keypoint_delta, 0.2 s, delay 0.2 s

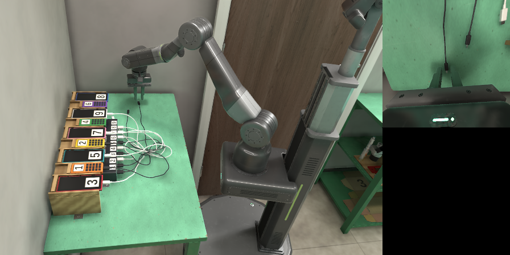R -168 856 1326, 0 100 0, -96 0 -27, 21. Camera 895, 7 61 79, 99 -11 0

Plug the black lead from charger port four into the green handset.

R498523499502500501501501501
